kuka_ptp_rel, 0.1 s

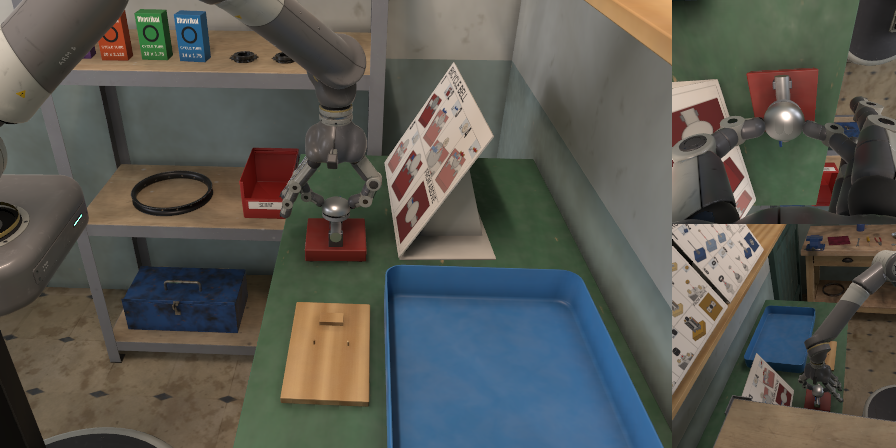R joints -11 41 25 92 -37 60 -146, 581 291 919, 0 0 -100, -99 11 0, 46, tips 0 -36 159, 30 95 176, 0 34 162, -30 106 172. Torso joints 762. Camera 590 -733 1517, -1 85 -53, 100 1 0

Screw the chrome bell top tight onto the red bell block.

GRIP(31.2)
